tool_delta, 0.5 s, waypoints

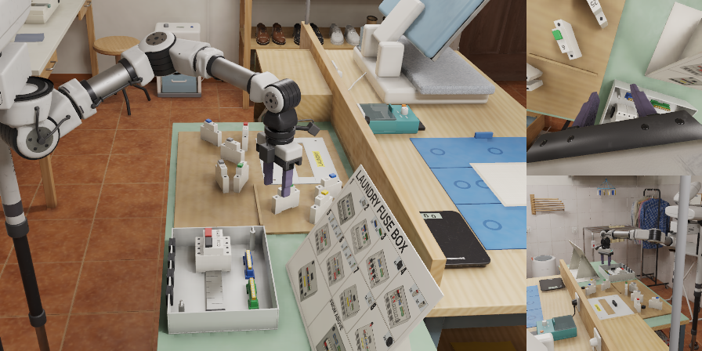R 60 720 1203, 0 100 0, 60 -1 -80, 55. Base. Camera 881, 2 50 87, 100 -4 0

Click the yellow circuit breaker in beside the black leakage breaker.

R587495499499501401500 B500500500
